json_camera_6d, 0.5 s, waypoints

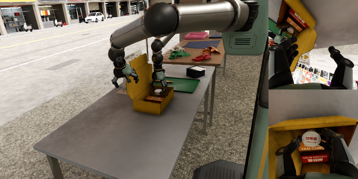R 177 6 1354, 10 92 39, 88 10 -47, 51, tips 0 -41 145, 23 15 146, 0 28 147, -23 21 146. L -46 -43 1069, 15 51 85, -91 40 -8, 90, tips 0 55 145, 23 -53 147, 0 -53 147, -23 -53 147. Base. Camera 614, -9 -92 -39
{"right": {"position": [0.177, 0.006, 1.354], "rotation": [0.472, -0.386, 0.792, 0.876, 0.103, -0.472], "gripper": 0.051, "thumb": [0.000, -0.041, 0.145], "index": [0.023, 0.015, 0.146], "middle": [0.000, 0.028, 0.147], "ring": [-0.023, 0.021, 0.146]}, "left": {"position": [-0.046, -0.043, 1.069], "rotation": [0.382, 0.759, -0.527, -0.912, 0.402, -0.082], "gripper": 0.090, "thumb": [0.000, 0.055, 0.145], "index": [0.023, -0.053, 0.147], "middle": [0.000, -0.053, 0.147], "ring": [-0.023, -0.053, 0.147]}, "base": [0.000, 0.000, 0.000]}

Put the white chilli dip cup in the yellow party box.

{"right": {"position": [0.181, 0.044, 1.371], "rotation": [0.473, -0.382, 0.794, 0.876, 0.109, -0.470], "gripper": 0.048, "thumb": [0.000, -0.040, 0.145], "index": [0.023, 0.015, 0.146], "middle": [0.000, 0.028, 0.146], "ring": [-0.023, 0.021, 0.146]}, "left": {"position": [-0.046, -0.043, 1.069], "rotation": [0.381, 0.759, -0.528, -0.912, 0.401, -0.082], "gripper": 0.091, "thumb": [0.000, 0.055, 0.145], "index": [0.023, -0.054, 0.147], "middle": [0.000, -0.053, 0.147], "ring": [-0.023, -0.053, 0.147]}, "base": [0.000, 0.000, 0.000]}
